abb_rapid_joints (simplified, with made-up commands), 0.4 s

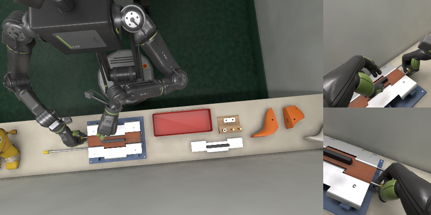R joints 33 38 -39 112 -142 69 -125, 501 -116 893, -1 40 -92, 100 0 -1, 0, tips 13 44 121, 18 48 122, 6 44 67, -10 41 60, -21 40 55. L joints 51 33 -51 126 33 -76 61, 469 18 1021, 19 -37 -91, -93 24 -29, 24, tips 15 -27 125, 24 -66 126, 7 -66 125, -10 -40 66, -21 -39 60. Torso joints 431. Base. Camera 470 295 1861, -9 1 -100, 9 100 0
T_ROB_R: MoveAbsJ [33.0,37.8,-39.2,111.9,-141.6,69.1,-124.6], v10, fine, tool0;
T_ROB_R: g_MoveTo 0.0;
T_ROB_R: Set_thumb [12.7,43.8,120.9];
T_ROB_R: Set_index [17.5,48.3,121.6];
T_ROB_R: Set_middle [6.3,44.0,67.1];
T_ROB_R: Set_ring [-9.8,40.6,60.3];
T_ROB_R: Set_little [-20.9,40.1,55.0];
T_ROB_L: MoveAbsJ [51.3,32.6,-51.3,126.3,32.6,-76.1,60.6], v10, fine, tool0;
T_ROB_L: g_MoveTo 23.6;
T_ROB_L: Set_thumb [15.0,-27.3,124.5];
T_ROB_L: Set_index [23.7,-65.9,125.9];
T_ROB_L: Set_middle [6.5,-66.0,125.3];
T_ROB_L: Set_ring [-9.7,-40.3,66.2];
T_ROB_L: Set_little [-21.3,-39.2,59.6];
Set_torso [430.7];
Set_base [0.0,0.0,0.0];

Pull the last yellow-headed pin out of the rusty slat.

T_ROB_R: MoveAbsJ [30.8,45.6,-35.7,111.2,-134.2,63.8,-129.4], v150, fine, tool0;
T_ROB_R: Set_thumb [20.9,76.2,100.6];
T_ROB_R: Set_index [24.6,18.6,99.8];
T_ROB_R: Set_middle [6.4,44.8,63.4];
T_ROB_R: Set_ring [-9.8,42.5,56.7];
T_ROB_R: Set_little [-21.1,40.9,52.3];
T_ROB_L: MoveAbsJ [55.1,27.8,-56.4,121.2,33.2,-77.3,54.1], v80, fine, tool0;
T_ROB_L: g_MoveTo 29.1;
T_ROB_L: Set_thumb [15.0,-24.4,124.5];
T_ROB_L: Set_index [23.7,-68.9,125.9];
T_ROB_L: Set_middle [6.5,-69.0,125.3];
T_ROB_L: Set_little [-20.9,-39.1,59.0];
